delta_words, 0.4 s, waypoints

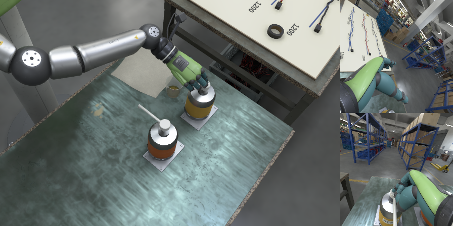R 177 802 571, 59 81 4, 51 -34 -79, 0, tips 21 44 80, 17 48 125, 6 44 75, -10 40 66, -22 39 60. L 123 490 852, 60 22 -77, -76 -14 -63, 96, tips 15 12 123, 21 -106 124, 4 -106 125, -13 -107 122, -28 -104 102. Camera 985, 7 87 49, 100 -8 0

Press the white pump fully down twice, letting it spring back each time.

R down 2 near 1 tipleft 1t500500500i499500500m500500500r500500500l501500500 L right 2 down 1 near 1 tipaway 0
